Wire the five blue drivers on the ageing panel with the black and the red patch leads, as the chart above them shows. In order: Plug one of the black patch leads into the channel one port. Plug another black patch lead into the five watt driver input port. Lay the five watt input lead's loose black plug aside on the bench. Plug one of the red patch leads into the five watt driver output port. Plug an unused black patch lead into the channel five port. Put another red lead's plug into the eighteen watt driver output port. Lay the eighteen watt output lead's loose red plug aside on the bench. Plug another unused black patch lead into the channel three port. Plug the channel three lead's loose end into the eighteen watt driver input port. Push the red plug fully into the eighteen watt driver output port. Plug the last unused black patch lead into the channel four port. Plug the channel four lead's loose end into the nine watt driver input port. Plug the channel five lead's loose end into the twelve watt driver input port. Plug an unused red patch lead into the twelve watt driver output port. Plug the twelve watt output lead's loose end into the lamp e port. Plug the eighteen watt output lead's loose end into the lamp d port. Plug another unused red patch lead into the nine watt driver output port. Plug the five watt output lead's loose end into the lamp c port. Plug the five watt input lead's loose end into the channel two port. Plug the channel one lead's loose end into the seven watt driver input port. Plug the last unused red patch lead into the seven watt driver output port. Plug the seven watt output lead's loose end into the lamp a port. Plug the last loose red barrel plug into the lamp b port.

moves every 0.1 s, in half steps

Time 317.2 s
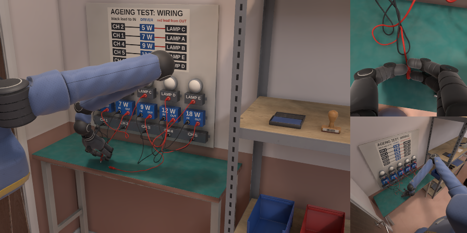C518 R409699677519581555594500467001t500486658i515506660m485514660e484569609

R496452499t500506497m500493497
R498450499t500507497i500494497
R498460499t500507496
R498476499t500508496m500492496
Rt500509495i500493496
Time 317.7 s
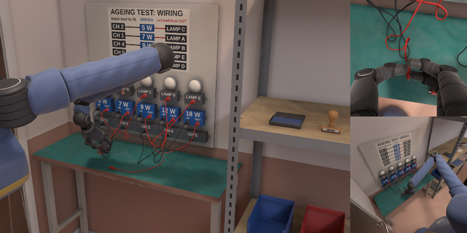C518 R409689677519581555594500467000t500487658i515505660m485514661e484561607

Rm500491495
Ri500492496
Rt500510494m500490495
R496486499500502500500
R496464499501506502500t500511494i500492495m500489495
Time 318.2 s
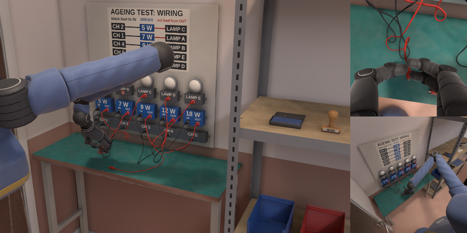C518 R409687677520581555594501466000t500487658i515504660m485513661e484560608

R496434501502520514500e501452483
R495402504502540529500e506430469
R489392513501558539500t500512493i500491495m500488494e499428473
R481406528501572546500e492444488
R473424545501578548500e486460502
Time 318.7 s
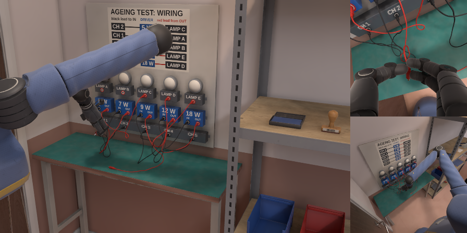C518 R406663682517586548561529426000t500487659i515504660m485513661e482543604

R470436556501582548500e479474514
R469442561499584546500e474486524
R467442559500586544500e471488529
R467444559499588540500e471490531
R467446559498588538500e466496535
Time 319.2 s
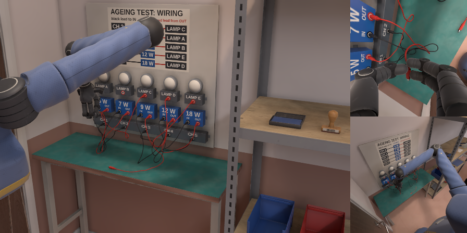C518 R398648698513593534472536411000t500487659i515504660m485513661e474537611

R467446559498588536500e464496535
R468448557499586532500e447458532
R468446557498588528500e420408525
R468446557495590526500e415412524
R475448559494592524500e427444527
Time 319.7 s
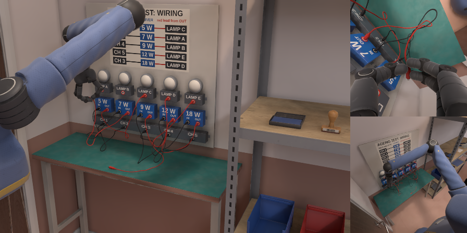C518 R390634714509598520407516466000t500487659i515504660m485513661e456521619

R490462561494594523500e444480530
R504478559493592521500e451494531
R513490552494586516500e461510532
R514492542495572512500e466508528
R510498526496546507500e470498519
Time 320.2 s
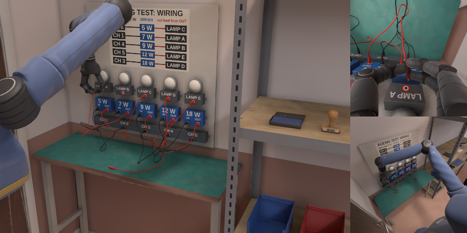C518 R393630729504600508409501542000t500487659i515504660m485513661e442518627

R502496514499524502500e480500512
R499496504
hold
R498498501502500499500
hold
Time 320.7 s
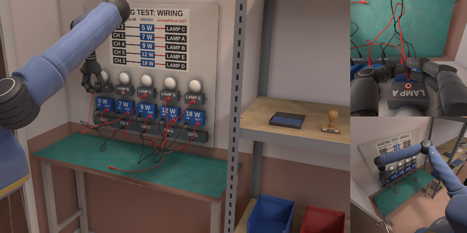C518 R393630730504600508412500548000t500487659i515504660m485513661e440518628

hold
R498498501
R499498504498500501500
R503498510
R504498513498502501500
R503498512
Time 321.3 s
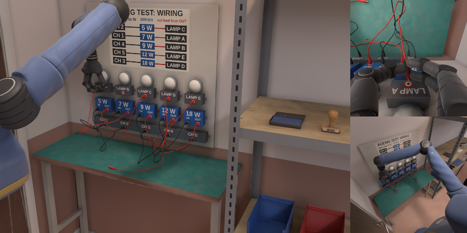C518 R394630732504600506413500549000t500487659i515504660m485513661e439519630

R503498510
R503498510500500500500
R503498510
R503498510
R503496510
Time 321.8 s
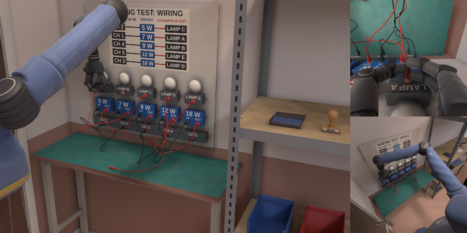C518 R396631735503600506413500549000t500487659i515504660m485513661e438520631

R503496512
R504498513
R504498513
R506496513
R502496508500500500500
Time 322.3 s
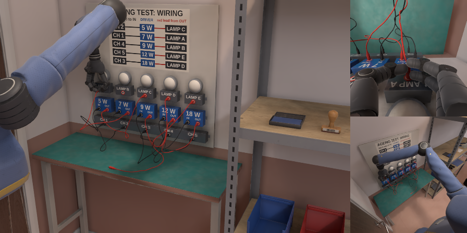C518 R396631737503600506413500549000t500487659i515504660m485513661e436521632

hold
hold
R499496504t500511493i500493495m500490494
R499496502t500502497i500503498m500498497
R498496501t500492501i500512499m500506499
R498496499t500489500i500516500m500509499
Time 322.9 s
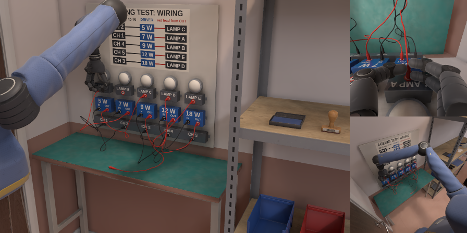C518 R397631737503600506413500549007t500483658i515511659m485515659e437521632

Rt500489501i500516501m500510500
R495492497t500494500i500509501m500510501
R492482494t500499500m500507501
R489472484500498500500
R481474462500490500500m500500501e510478483
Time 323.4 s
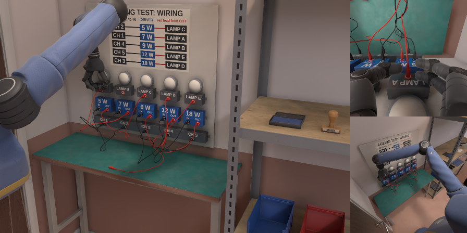C518 R395627735503600506412500547026t500476659i515523660m485526660e437519631

R474484437498480501500m500498500e521474473
R475502412498466501500m500497500e542482463
R481524397498454501500e556494457
R505550401496448501500e565508459
R526568409496444501500e570520459
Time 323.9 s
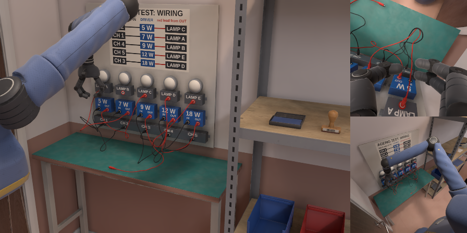C518 R393634710501600506400501509024t500476659i515523660m485523660e450514619

R539580412497444503500e573528458
R542580415499446502500e571530457
R542578415499444502500e567532458
R542578413498444501500e563534459
R542580413500446500500e563536457
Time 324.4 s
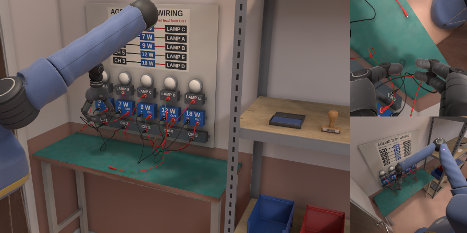C518 R405657686497600505410499457024t500476659i515523660m485523660e468521607

R542580415501446502500e564544455
R544580415501446502500e579572448
R543576417502446501500e576574447
R543578417502448501500e575584443
R537570425502452501500e567582443
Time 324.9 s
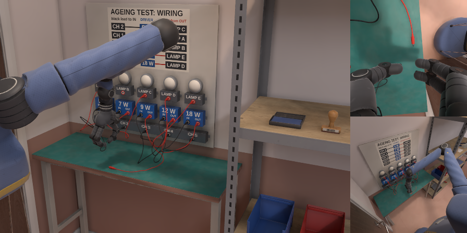C518 R418679663493600504443499418024t500476659i515523660m485523660e488538592

R528552444500464500500
R515528466500478500500
R504512484500490500500
hold
hold
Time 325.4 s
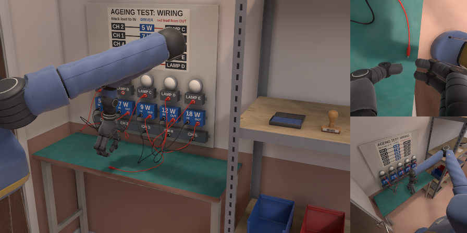C518 R421686656492600503456499410024t500476659i515523660m485523660e494545586

hold
hold
R503508497e512530492
R507524494502502499500t500502499i500498499m500498499e523554485
R516546489502504499500t500502500i500498500m500498500e523558485
R521560488501506498500t500503499i500497499m500497499
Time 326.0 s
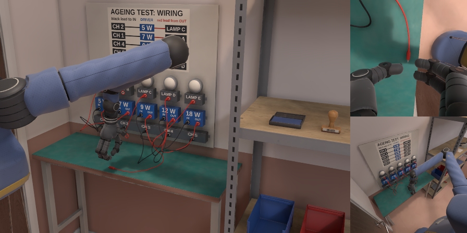C518 R423692655492600504454500411022t500477658i515522660m485522660e497553584

R518560489501506498500t500506497i500495498m500495498e516558491
R510552491502504499500t500501500i500499500m500499500e522572481
R504540493t500498501i500501501m500501501e516560485
R501526498
R498514501
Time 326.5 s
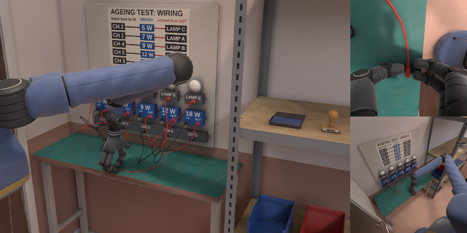C518 R427705653493600505451500413019t500479658i515520660m485520660e501567582

R496510499
hold
Rt500504501i500498502m500496500
Rt500505501i500497502m500495500
Rm500495500
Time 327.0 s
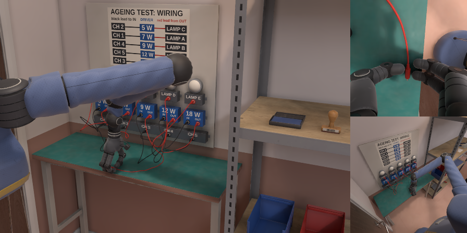C518 R426706653493600505451501413014t500481658i515518658m485518660e500567583

Rt500503500i500497502m500495500
Rt500503500i500497502m500495500
Ri500497502m500495500
Rt500498501i500497502m500500499
Ri500497502m500501500
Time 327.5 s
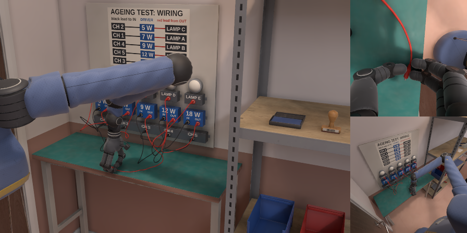C518 R426706653493600505451501413006t500484658i515514659m485512660e500567583

Ri500497502
Ri500497501
Ri500497502
Ri500497502
Ri500497502
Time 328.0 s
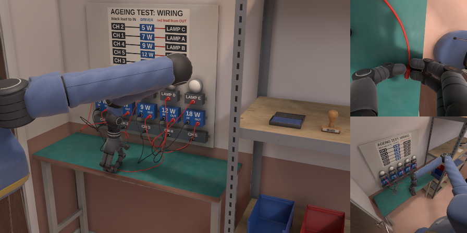C518 R426706653493600504451501413006t500483658i515511659m485513660e500567583

Ri500497502
Rt500499500i500497501
Ri500496501
hold
hold
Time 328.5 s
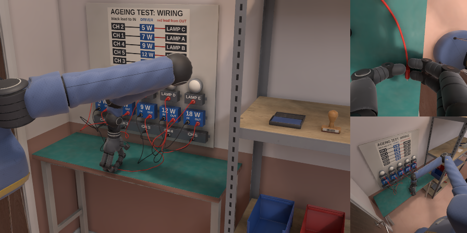C518 R426706653493600505451501413005t500482658i515507658m485513660e500567583

Ri500497502
hold
Ri500497502
Rt500501500i500500501
Rt500505498i500499499m500496498
